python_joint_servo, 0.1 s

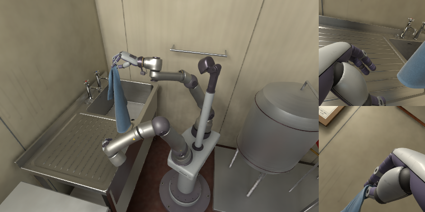R joints -63 41 51 -81 34 66, 487 266 1451, 72 42 -56, 48 27 83, 0, tips 16 43 138, 23 56 139, 5 55 138, -12 53 134. L joints 53 4 101 56 60 -46, 363 453 1020, 28 -71 -64, -93 -37 1, 59, tips 17 -13 137, 26 -89 138, 5 -89 138, -15 -90 134. Camera -304 881 1953, 46 -62 -64, -80 -60 1
right.servo_j([-1.099, 0.710, 0.897, -1.414, 0.591, 1.160])
right.gripper.move(0.000)
right.move_thumb(0.016, 0.043, 0.138)
right.move_index(0.023, 0.056, 0.139)
right.move_middle(0.005, 0.055, 0.138)
right.move_ring(-0.012, 0.053, 0.134)
left.servo_j([0.928, 0.064, 1.769, 0.969, 1.050, -0.806])
left.gripper.move(0.059)
left.move_thumb(0.017, -0.013, 0.137)
left.move_index(0.026, -0.089, 0.138)
left.move_middle(0.005, -0.089, 0.138)
left.move_ring(-0.015, -0.090, 0.134)

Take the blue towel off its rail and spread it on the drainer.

right.move_thumb(0.020, 0.076, 0.123)
right.move_index(0.021, 0.036, 0.129)
right.move_middle(0.005, 0.046, 0.133)
right.move_ring(-0.012, 0.054, 0.134)
left.gripper.move(0.060)
